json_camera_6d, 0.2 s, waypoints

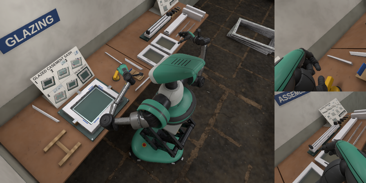R 350 -443 1454, -87 13 48, 18 -82 54, 96, tips 15 -12 123, 21 106 124, 4 106 125, -13 107 122, -28 104 102. L -116 -171 1438, -24 7 97, 33 95 1, 6, tips 17 -31 106, 18 -61 107, 6 -43 74, -10 -40 66, -21 -39 59. Base. Camera 1263, 5 -54 -84
{"right": {"position": [0.350, -0.443, 1.454], "rotation": [-0.469, -0.554, -0.688, 0.178, -0.823, 0.540], "gripper": 0.096, "thumb": [0.015, -0.012, 0.123], "index": [0.021, 0.106, 0.124], "middle": [0.004, 0.106, 0.125], "ring": [-0.013, 0.107, 0.122], "little": [-0.028, 0.104, 0.102]}, "left": {"position": [-0.116, -0.171, 1.438], "rotation": [0.915, -0.318, 0.247, 0.326, 0.945, 0.012], "gripper": 0.006, "thumb": [0.017, -0.031, 0.106], "index": [0.018, -0.061, 0.107], "middle": [0.006, -0.043, 0.074], "ring": [-0.010, -0.040, 0.066], "little": [-0.021, -0.039, 0.059]}, "base": [0.000, 0.000, 0.000]}

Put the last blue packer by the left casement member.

{"right": {"position": [0.350, -0.443, 1.454], "rotation": [-0.468, -0.553, -0.689, 0.178, -0.823, 0.540], "gripper": 0.096, "thumb": [0.015, -0.012, 0.123], "index": [0.021, 0.106, 0.124], "middle": [0.004, 0.106, 0.125], "ring": [-0.013, 0.107, 0.122], "little": [-0.028, 0.104, 0.102]}, "left": {"position": [-0.102, -0.193, 1.460], "rotation": [0.858, -0.447, 0.253, 0.471, 0.881, -0.045], "gripper": 0.005, "thumb": [0.017, -0.032, 0.106], "index": [0.018, -0.061, 0.108], "middle": [0.006, -0.044, 0.075], "ring": [-0.010, -0.040, 0.067], "little": [-0.021, -0.039, 0.060]}, "base": [0.000, 0.000, 0.000]}
